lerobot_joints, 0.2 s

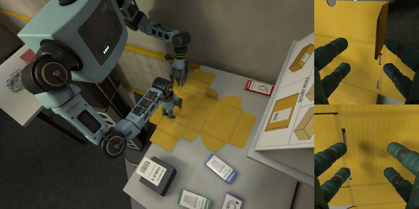R joints 21 20 -76 100 24 -82 0, 284 -3 49, 5 6 -100, 28 96 8, 48, tips 19 -31 131, 19 33 131, -19 31 131, -19 -31 131. L joints -21 28 -13 116 40 -86 -84, 270 178 74, -10 -34 -94, 25 90 -35, 45, tips 19 31 131, 19 -30 131, -19 -30 131, -19 31 131. Torso joints 870. Base. Camera 515 -429 854, -34 46 -82, 93 29 -22
{"right_j1.pos": 21.4, "right_j2.pos": 20.3, "right_j3.pos": -75.6, "right_j4.pos": 100.4, "right_j5.pos": 24.1, "right_j6.pos": -82.0, "right_j7.pos": -0.3, "right_grip.pos": 43, "right_thumb_x.pos": 18.8, "right_thumb_y.pos": -31.2, "right_thumb_z.pos": 131.3, "right_index_x.pos": 18.6, "right_index_y.pos": 32.8, "right_index_z.pos": 131.2, "right_middle_x.pos": -18.6, "right_middle_y.pos": 31.4, "right_middle_z.pos": 131.0, "right_ring_x.pos": -18.6, "right_ring_y.pos": -30.6, "right_ring_z.pos": 131.3, "left_j1.pos": -20.7, "left_j2.pos": 28.0, "left_j3.pos": -13.5, "left_j4.pos": 116.2, "left_j5.pos": 40.5, "left_j6.pos": -85.8, "left_j7.pos": -83.9, "left_grip.pos": 40, "left_thumb_x.pos": 18.9, "left_thumb_y.pos": 30.9, "left_thumb_z.pos": 131.4, "left_index_x.pos": 18.6, "left_index_y.pos": -30.4, "left_index_z.pos": 131.3, "left_middle_x.pos": -18.6, "left_middle_y.pos": -29.9, "left_middle_z.pos": 131.2, "left_ring_x.pos": -18.6, "left_ring_y.pos": 31.1, "left_ring_z.pos": 131.1, "t1.pos": 870.0, "forward.pos": 0.0, "left.pos": 0.0, "turn_left.pos": 0.0}

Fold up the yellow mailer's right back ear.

{"right_j1.pos": 20.0, "right_j2.pos": 33.3, "right_j3.pos": -71.1, "right_j4.pos": 107.7, "right_j5.pos": 25.8, "right_j6.pos": -69.2, "right_j7.pos": -4.1, "right_grip.pos": 42, "right_thumb_x.pos": 18.9, "right_thumb_y.pos": -31.5, "right_thumb_z.pos": 131.3, "right_index_x.pos": 18.6, "right_index_y.pos": 31.9, "right_index_z.pos": 131.2, "right_middle_x.pos": -18.6, "right_middle_y.pos": 32.5, "right_middle_z.pos": 131.0, "right_ring_x.pos": -18.6, "right_ring_y.pos": -31.2, "right_ring_z.pos": 131.4, "left_j1.pos": -10.4, "left_j2.pos": 22.4, "left_j3.pos": -29.1, "left_j4.pos": 113.6, "left_j5.pos": 17.7, "left_j6.pos": -91.7, "left_j7.pos": -71.0, "left_grip.pos": 43, "left_thumb_x.pos": 18.9, "left_thumb_y.pos": 32.0, "left_thumb_z.pos": 131.4, "left_index_x.pos": 18.6, "left_index_y.pos": -32.3, "left_index_z.pos": 131.3, "left_middle_x.pos": -18.6, "left_middle_y.pos": -31.6, "left_middle_z.pos": 131.1, "left_ring_x.pos": -18.6, "left_ring_y.pos": 32.3, "left_ring_z.pos": 130.8, "t1.pos": 870.1, "forward.pos": -0.1, "left.pos": -0.1, "turn_left.pos": 0.0}
